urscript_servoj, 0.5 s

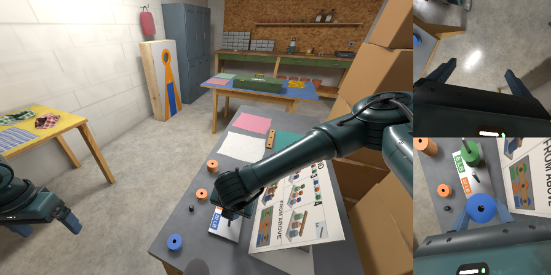R joints 98 22 -122 121 -118 75 133, 392 -101 936, 34 -16 -93, -45 -89 -1, 54. L joints -17 99 4 126 89 -74 38, 324 373 994, 0 0 -100, 0 100 0, 110. Torso joints 466. Base. Head -3 35. Camera 117 -5 1410, 81 -4 -58, -5 -100 0
servoj([1.7160, 0.3884, -2.1234, 2.1148, -2.0519, 1.3151, 2.3158]) # right
rq_move(131) # right
servoj([-0.2908, 1.7291, 0.0646, 2.2035, 1.5590, -1.2960, 0.6644]) # left
rq_move(0) # left
set_torso([0.466])
set_base([0.000, 0.000, 0.0000])
set_head([-0.0514, 0.6190])

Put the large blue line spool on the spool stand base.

servoj([1.6934, 0.3717, -2.1515, 2.0959, -2.0836, 1.2944, 2.3354]) # right
rq_move(142) # right
servoj([-0.2943, 1.7301, 0.0660, 2.2035, 1.5582, -1.2939, 0.6650]) # left
set_base([0.000, 0.000, 0.0002])
